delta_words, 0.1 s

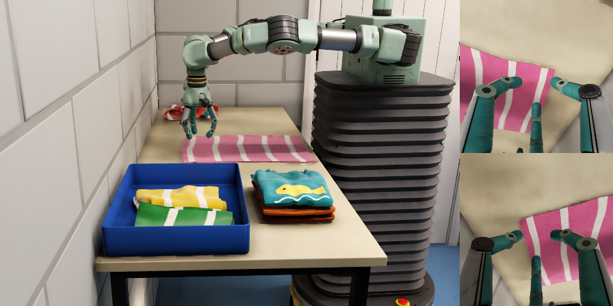R -121 409 1688, -1 100 0, 77 1 -64, 53, tips 0 -34 146, 30 17 147, -30 17 147. L -100 408 1439, 0 100 0, -64 0 -77, 53, tips 0 35 147, 30 -18 147, -30 -17 147. Base. Camera 506, 0 31 95, 100 -1 0

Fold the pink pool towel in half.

R left 2 down 12 near 2 open 1t500500500i500500500m500500500 L left 5 down 11 away 2 open 1t500500500i500500500m500500500 B500500500
